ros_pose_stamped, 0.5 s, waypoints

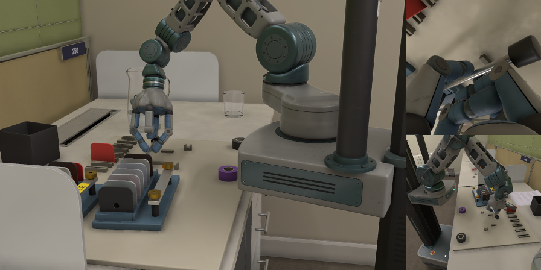R 514 -37 62, -18 40 -90, -91 -41 0, 5, tips 0 -12 157, -17 0 123, 0 12 158, 23 0 94. Base. Camera -241 1024 480, 47 -84 -29, -87 -48 -1
pose: {position: {x: 0.5140, y: -0.0370, z: 0.0615}, orientation: {x: -0.818, y: 0.530, z: 0.187, w: 0.123}}
gripper: {position: 0.0052}
thumb: {thumb_x: 0.0000, thumb_y: -0.0121, thumb_z: 0.1573}
index: {index_x: -0.0174, index_y: 0.0000, index_z: 0.1225}
middle: {middle_x: 0.0000, middle_y: 0.0121, middle_z: 0.1578}
ring: {ring_x: 0.0225, ring_y: 0.0000, ring_z: 0.0943}
base: {forward: 0.0000, left: 0.0000, turn_left: 0.000}

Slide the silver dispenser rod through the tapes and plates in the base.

pose: {position: {x: 0.5086, y: -0.0242, z: 0.0613}, orientation: {x: -0.818, y: 0.530, z: 0.187, w: 0.123}}
gripper: {position: 0.0000}
thumb: {thumb_x: 0.0000, thumb_y: -0.0063, thumb_z: 0.1544}
index: {index_x: -0.0246, index_y: 0.0000, index_z: 0.1104}
middle: {middle_x: 0.0000, middle_y: 0.0025, middle_z: 0.1527}
ring: {ring_x: 0.0232, ring_y: 0.0000, ring_z: 0.0984}
